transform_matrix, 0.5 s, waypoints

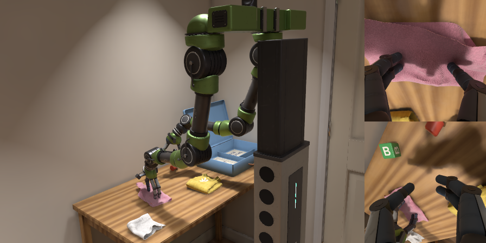R 623 -91 128, 10 14 -98, -63 -75 -17, 39, tips 0 -29 145, 12 27 147, -12 28 147. L 545 137 19, -3 -3 -100, 96 -27 -2, 84, tips 0 51 146, 12 -50 147, -12 -50 147. Base. Camera -679 1142 782, 68 -70 -24, -72 -69 -5
right matrix: 0.766 -0.634 0.103 0.623 -0.642 -0.753 0.140 -0.091 -0.011 -0.173 -0.985 0.128; gripper: 0.039; thumb: 0.000 -0.029 0.145; index: 0.012 0.027 0.147; middle: -0.012 0.028 0.147
left matrix: 0.272 0.962 -0.033 0.545 0.962 -0.273 -0.028 0.137 -0.036 -0.024 -0.999 0.019; gripper: 0.084; thumb: 0.000 0.051 0.146; index: 0.012 -0.050 0.147; middle: -0.012 -0.050 0.147
base: 0.000 0.000 0.000

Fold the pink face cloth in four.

right matrix: 0.766 -0.634 0.102 0.623 -0.642 -0.753 0.141 -0.091 -0.012 -0.174 -0.985 0.128; gripper: 0.040; index: 0.012 0.028 0.147
left matrix: 0.273 0.962 -0.030 0.545 0.961 -0.274 -0.026 0.137 -0.033 -0.021 -0.999 0.016; gripper: 0.085; index: 0.012 -0.051 0.147
